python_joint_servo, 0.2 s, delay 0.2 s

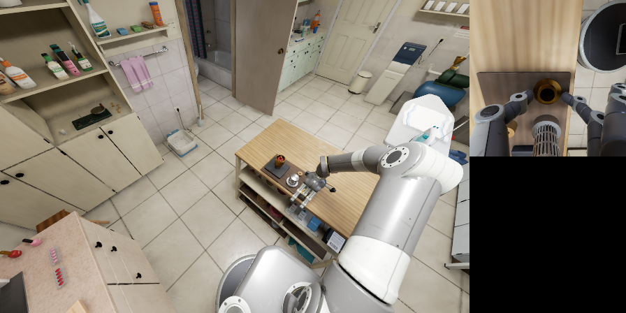R joints 3 58 18 95 -38 38 -148, 615 110 49, -2 1 -100, -98 17 2, 52, tips 0 -38 176, 30 119 162, 0 37 178, -30 125 157. Torso joints 919. Base. Camera 0 202 942, 49 37 -78, 60 -80 0
arm.servo_j([0.045, 1.006, 0.313, 1.655, -0.657, 0.664, -2.588])
arm.gripper.move(0.052)
arm.move_thumb(0.000, -0.038, 0.176)
arm.move_index(0.030, 0.119, 0.162)
arm.move_middle(0.000, 0.037, 0.178)
arm.move_ring(-0.030, 0.125, 0.157)
torso.move(0.919)
base.move(0.000, 0.000, 0.000)

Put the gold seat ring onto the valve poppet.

arm.servo_j([0.041, 1.022, 0.308, 1.648, -0.660, 0.651, -2.579])
arm.gripper.move(0.051)
arm.move_index(0.030, 0.124, 0.156)
arm.move_middle(0.000, 0.036, 0.178)
